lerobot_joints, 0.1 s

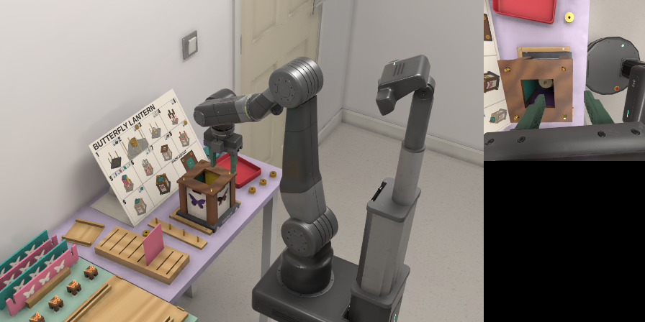R joints 9 17 100 0 62 78, 420 -126 204, 1 -1 -100, -100 -6 -1, 60. Torso joints 489. Base. Camera -444 1200 1378, 42 -69 -59, -85 -52 1
{"j1.pos": 9.3, "j2.pos": 16.7, "j3.pos": 100.5, "j4.pos": -0.5, "j5.pos": 62.4, "j6.pos": 77.5, "grip.pos": 54, "t1.pos": 488.9, "forward.pos": 0.0, "left.pos": 0.0, "turn_left.pos": 0.0}

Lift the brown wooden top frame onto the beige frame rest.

{"j1.pos": 7.6, "j2.pos": 17.9, "j3.pos": 102.1, "j4.pos": 0.3, "j5.pos": 59.5, "j6.pos": 82.8, "grip.pos": 54, "t1.pos": 489.0, "forward.pos": -0.1, "left.pos": -0.1, "turn_left.pos": 0.0}
